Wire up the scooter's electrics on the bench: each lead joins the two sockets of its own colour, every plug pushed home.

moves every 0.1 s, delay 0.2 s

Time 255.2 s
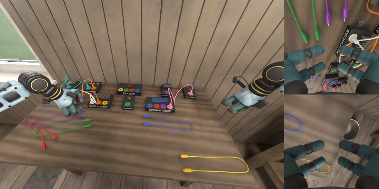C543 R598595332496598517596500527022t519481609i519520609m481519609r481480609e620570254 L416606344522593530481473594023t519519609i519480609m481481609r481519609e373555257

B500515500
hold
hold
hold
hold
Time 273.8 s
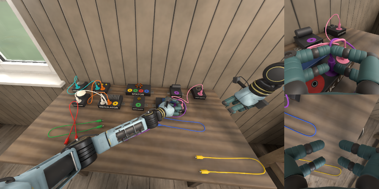C543 R599595332495598517596500527022t519481609i519520609m481519609r481480609e621563253 L548617362576514564564501423000t519505609i519491610m481489607r481511607e441605288

L499500499i500491500m500493502r500507502
L498499500t500504500i500492500r500507502
R493499499500499500500 L497499500i500493501m500495502
R486500498500497499500 L495500498i500494502m500498501r500504502
R474500496500491498500 L492500496i500494502m500501500
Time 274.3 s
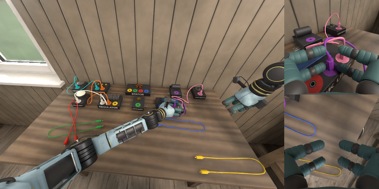C543 R598595332495598517596500527022t519481609i519520609m481519609r481480609e621563252 L548618362576514564564501423020t519519609i519483608m481481609r481518608e441605287

R463501494500482496500 L490498492i500500501
R454502492500472495500 L485492487i500503500m500502499
R448503491500463494500 L481483483r500499499e472496503
R447503490500458493500 L471470478499500502500r500498499e459487510
R449503489500455492500 L461459473496500504500r500497499e447474516
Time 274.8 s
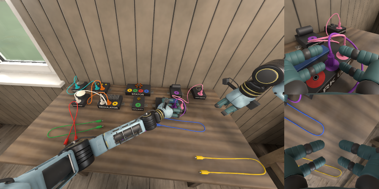C543 R587596330496599516589496545022t519481609i519520609m481519609r481480609e620564255 L545617360576514564564501424025t519519609i519478609m481481609r481522610e437606285

R451503488500453492500 L449459472491500507500
R454502487500452493500e488503521 L438467477487499510500
R456503487499452493500 L431478486483498513500
R459503487499452493500 L427487494481497514500
R461503487499451493500 L426492498479496515500e448443497
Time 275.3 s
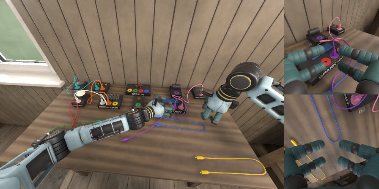C543 R566597326497599514541488590022t519481609i519520609m481519609r481480609e615567264 L527603350574524563565499424022t519519609i519481609m481481609r481520609e415595290

R464503487499451493500e487496520 L426495500478495516500
R465503487499450494500e488493519 L427496501477494517500
R467502488499450494500e488494518 L427496501477493517500
R469502488499450495500e488491517 L427496500477493517500
R471502489499450494500e486489518 L427496500477492518500
